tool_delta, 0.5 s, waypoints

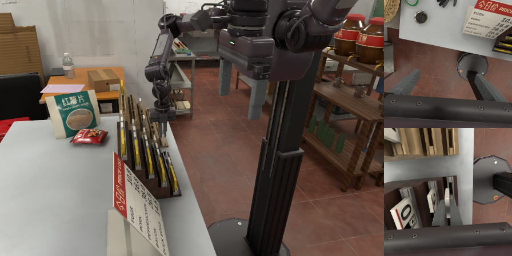R -110 611 1121, 0 100 0, 97 -1 23, 7. L 94 197 504, 0 100 0, -34 0 94, 110. Base. Camera 743, 2 46 89, 100 -3 0

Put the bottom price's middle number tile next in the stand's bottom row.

R435508537501499499493 L500500500500500500500 B500500500
